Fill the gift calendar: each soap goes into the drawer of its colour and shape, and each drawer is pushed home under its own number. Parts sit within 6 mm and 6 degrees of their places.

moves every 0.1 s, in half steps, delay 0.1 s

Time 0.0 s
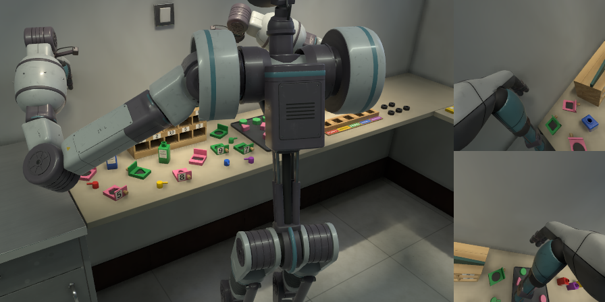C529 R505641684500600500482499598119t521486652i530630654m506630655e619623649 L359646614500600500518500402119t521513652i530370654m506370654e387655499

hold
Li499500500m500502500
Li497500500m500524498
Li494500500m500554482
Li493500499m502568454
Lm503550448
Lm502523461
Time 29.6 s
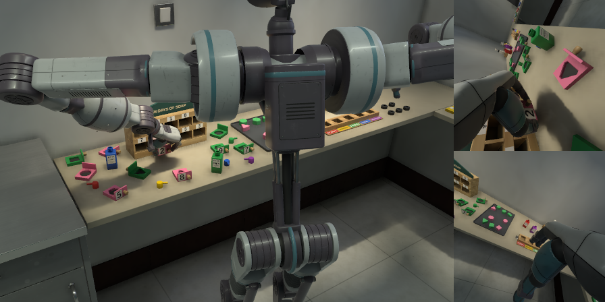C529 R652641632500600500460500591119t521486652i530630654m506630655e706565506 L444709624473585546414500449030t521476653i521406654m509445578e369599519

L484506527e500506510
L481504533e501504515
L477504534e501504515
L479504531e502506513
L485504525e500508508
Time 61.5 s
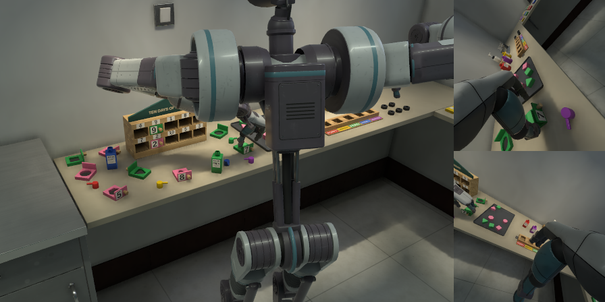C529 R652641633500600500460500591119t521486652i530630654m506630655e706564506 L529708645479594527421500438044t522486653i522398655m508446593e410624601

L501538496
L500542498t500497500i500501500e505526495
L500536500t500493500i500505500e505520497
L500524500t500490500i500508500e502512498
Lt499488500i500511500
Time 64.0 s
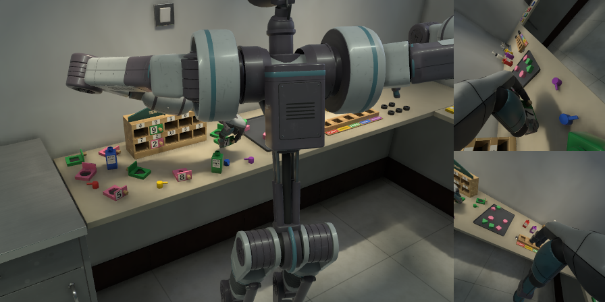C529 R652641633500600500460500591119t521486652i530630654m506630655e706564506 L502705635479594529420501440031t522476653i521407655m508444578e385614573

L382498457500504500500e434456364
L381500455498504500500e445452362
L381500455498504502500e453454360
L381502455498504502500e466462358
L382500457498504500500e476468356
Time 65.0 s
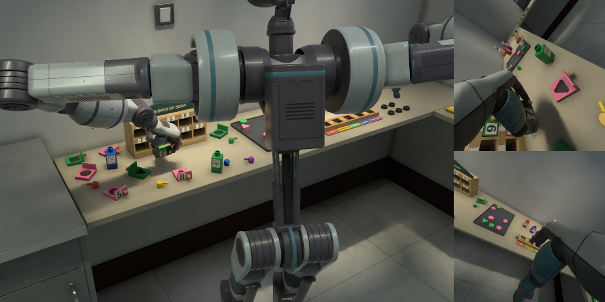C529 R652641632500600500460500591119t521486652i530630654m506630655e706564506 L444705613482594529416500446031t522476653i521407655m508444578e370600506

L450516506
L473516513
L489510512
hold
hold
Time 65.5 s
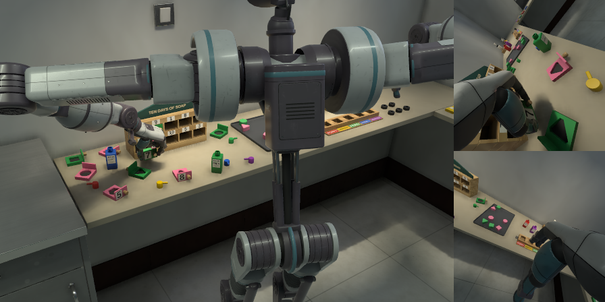C529 R652641633500600500460500591119t521486652i530630654m506630655e706564506 L432709614482594529416500446031t522476653i521407655m508444578e370599501

hold
hold
L495498503504504503500
L492498509507506507500
L486500518505506505500
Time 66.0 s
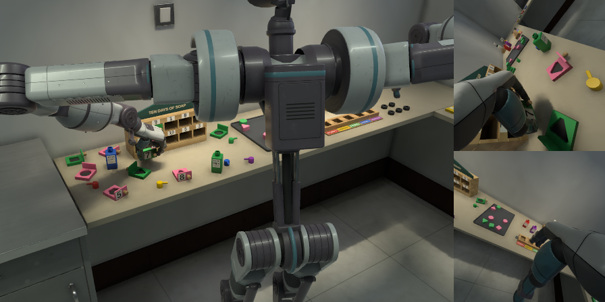C529 R652641632500600500460500591119t521486652i530630654m506630655e706564506 L431708614481594530415500447031t522476653i521407655m508444578e370599501

L483502525
L479504534
L476504540
L476504538
L482504529
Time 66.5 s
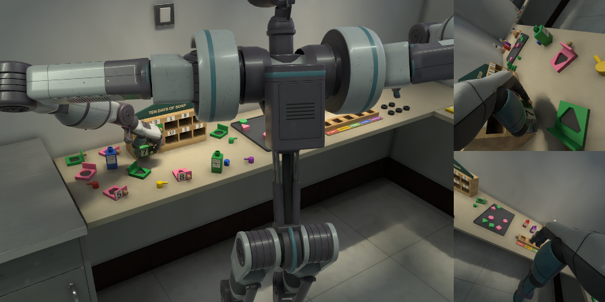C529 R652641632500600500460500591119t521486652i530630654m506630655e706564506 L427709621480592532414499449031t522476653i521407655m508444578e370600506

L489502516
hold
hold
hold
hold
L500502502t501479496i503522496
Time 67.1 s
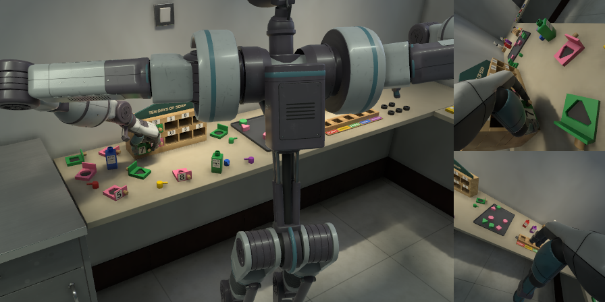C529 R652641632500600500460500591119t521486652i530630654m506630655e706564506 L424709624480592532414499449031t522476653i521407655m508444578e369600509

L497502504t500493499i501507499
Lt500501500i500499500
L500502502
L502502500t500501500
L505502497i500499500
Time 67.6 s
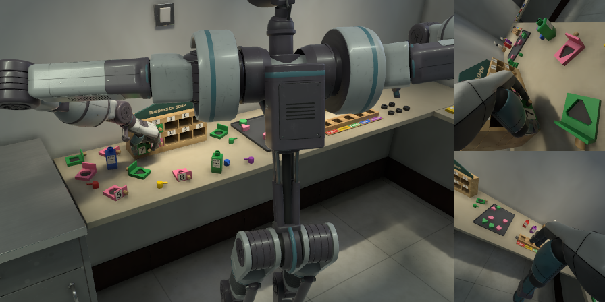C529 R652641632500600500460500591119t521486652i530630654m506630655e706564506 L424710625480592533414499449034t522479653i521404655m508444578e369600509

L511502486502502500500t500502500i500497500
L515502478504504501500t500506500i500494500m500501504
L520500480506504501500t499507500i500496500m500502509
L525500489505504503500t499498500i500502500m500502514
L528500502505504503500t499494500i500506500
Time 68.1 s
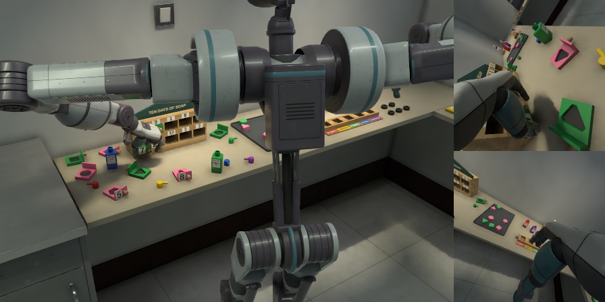C529 R652641632500600500460500591119t521486652i530630654m506630655e706564506 L428710621480591536413500451041t522484653i521400655m508446584e370600507

L528500514506506501500t500494500i500505500
L519502518504506501500t500495500i500505500
L509502518504504501500t500496500i500505500
L494500519
L486500520502502500500i500504500
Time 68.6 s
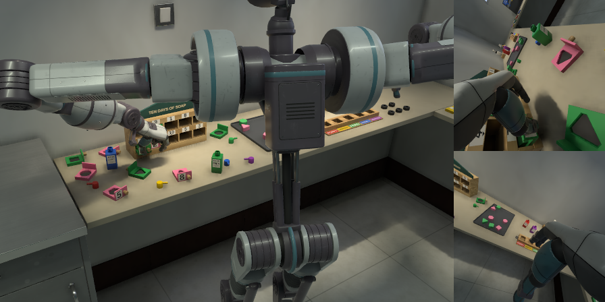C529 R652641633500600500460500591119t521486652i530630654m506630655e706564506 L432710626480589540411500455028t523476653i522408655m508446593e369601512

L481500521t499489498i501511498m500500497
L484500519t500481496i503519496m500501496
L487500516t498501500i500498500m500500501
L491500513t496508501
Lt494513502m500499503
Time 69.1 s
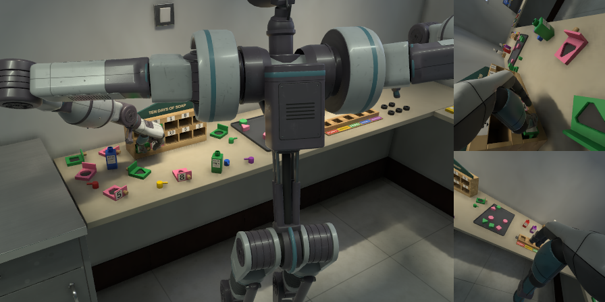C529 R652641633500600500460500591119t521486652i530630654m506630655e706564506 L429710629480589541411500455014t525466652i523418653m509447591e369601513

Lt494510501
hold
hold
hold
L506496489
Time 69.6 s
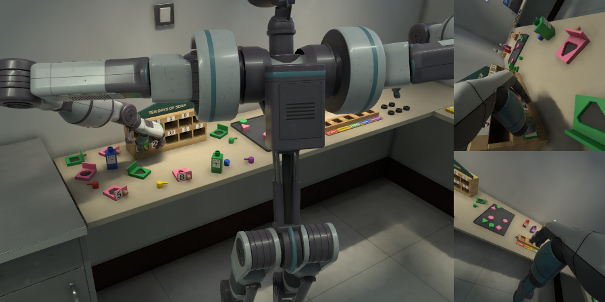C529 R652641632500600500460500591119t521486652i530630654m506630655e706564506 L429710630480589541410500455028t522477653i522410654m509446593e369601514

L517490477t496505500i499498500
L527486477t499502500
L535484489t502499500
L553488513498498500500t503497500i500499500
L572494535495496497500
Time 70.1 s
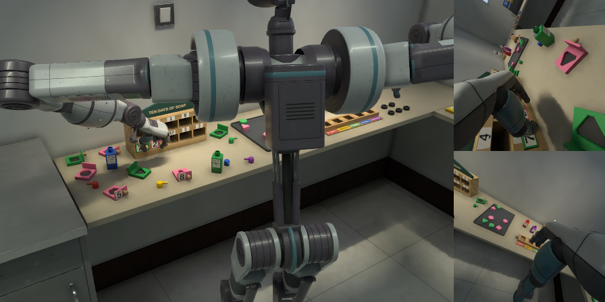C529 R652641632500600500460500591119t521486652i530630654m506630655e706564506 L435707626480589541410500455032t520479653i522408654m509446593e369601511

L595498552491496496500e504514609
L608500561489494494500e511516627
L613498564487492493500
L616498562487490493500
L616498562487490491500
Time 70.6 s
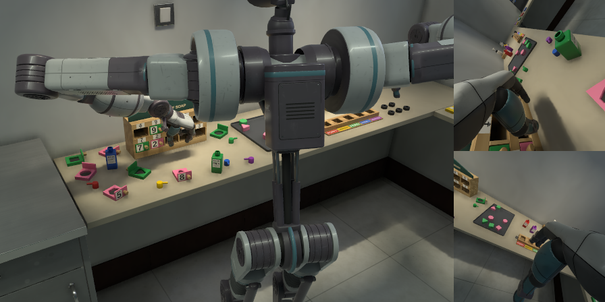C529 R652641633500600500460500591119t521486652i530630654m506630655e706564506 L464707642482594530414499449031t521478653i522407655m509446593e373607546

L614498562487490491500
L612500562487492491500e552524623
L608500563489492492500e558520616
L599498567491492492500e560518606
L589498571489492492500
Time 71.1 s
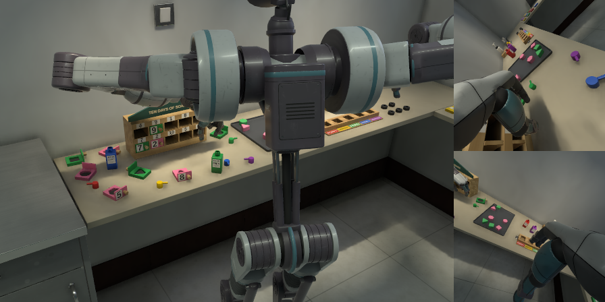C529 R652641633500600500460500591119t521486652i530630654m506630655e706564506 L493707658487598518418500442030t521477654i522407655m509446593e387613577

L580500580489492492500
L573498591491492492500
L564500597492492490500e569502582
L554500603492492490500
L549500612490492490500
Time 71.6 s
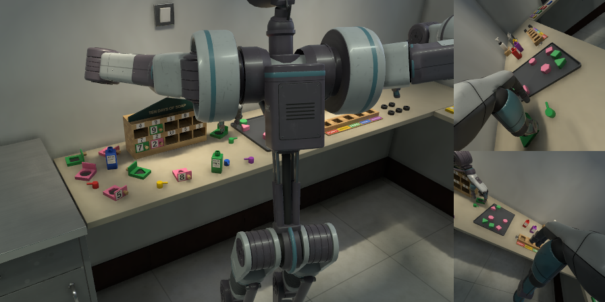C529 R652641633500600500460500591119t521486652i530630654m506630655e706564506 L510707679493599508422500437030t521477654i522407655m509446593e402615596

L547500618490492490500
L545498619493494493500
L541500608497494495500e583510556
L530502582498496498500e565508540
L518500553e542506525
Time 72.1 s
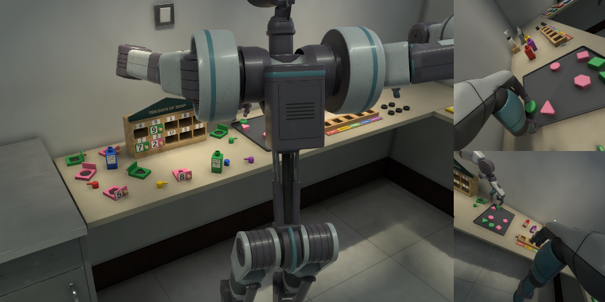C529 R652641633500600500460500591119t521486652i530630654m506630655e706564506 L522707707500600499426499433030t521477654i522407655m509446593e423617614

L505502524
hold
hold
hold
hold
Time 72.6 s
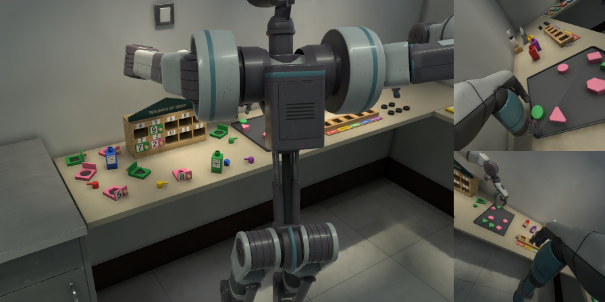C529 R652641632500600500460500591119t521486652i530630654m506630655e706564506 L524706712500600500426500433030t521477654i522407655m509446593e429618618

hold
L504510499
L509520496500502500500
L511534494
L509538498t500498500i500501500
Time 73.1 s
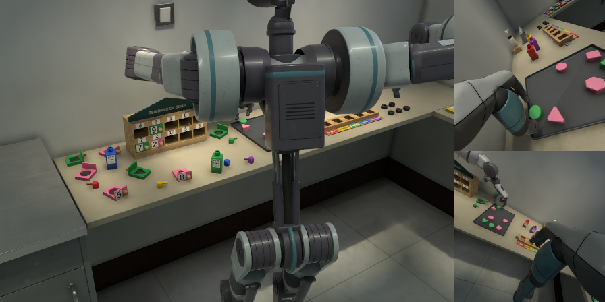C529 R652641632500600500460500591119t521486652i530630654m506630655e706564506 L525709712500600500426499433030t521477654i522407655m509446593e430619618

L507534497t500494500i500505500
L502524498t500491500i501508500
Lt500489500i501510501
Lt500496499i500503499m500500499
Lt501491498i501509498m500500497
